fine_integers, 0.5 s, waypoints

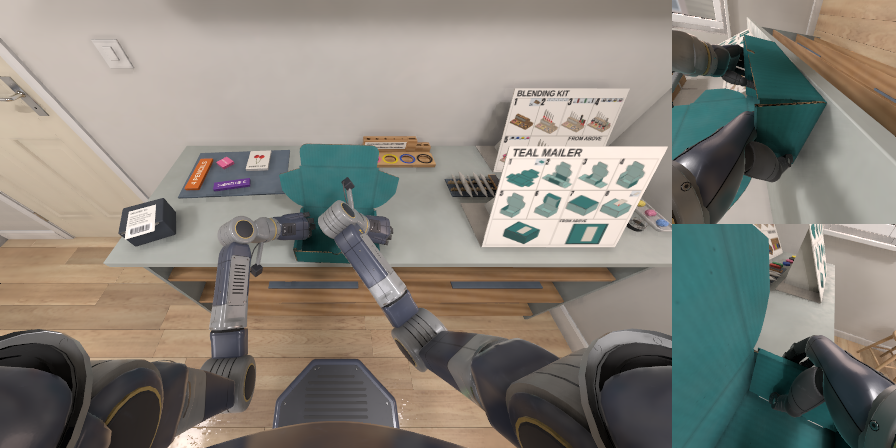R 530 -114 35, 44 1 -90, 1 -100 -1, 41, tips 14 17 124, 21 72 125, 4 74 125, -13 71 122, -27 73 109. L 540 113 26, 69 -1 -72, 2 100 0, 3, tips 15 -41 122, 21 -59 125, 4 -59 124, -12 -60 121, -27 -61 109. Base. Head 0 52. Camera 107 1 607, 61 0 -79, 0 -100 0
52989,-11390,3517,-30489,-182,-7078,4074,1430,1716,12420,2092,7193,12467,414,7387,12503,-1279,7063,12151,-2741,7299,10935,53964,11273,2561,183,23765,-85,345,1509,-4055,12230,2061,-5853,12457,419,-5948,12414,-1186,-6011,12135,-2723,-6097,10868,0,0,0,-7,9083

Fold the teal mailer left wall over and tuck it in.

53069,-11584,3351,-30688,299,-6967,1955,1550,2546,12393,2090,6798,12458,417,6936,12499,-1277,6611,12149,-2727,6906,10935,54003,11252,2145,205,23796,-102,60,2111,-7156,10529,1989,-4047,11700,424,-5115,12063,-1186,-5511,11934,-2728,-6147,10864,-1,5,-1,-17,9069
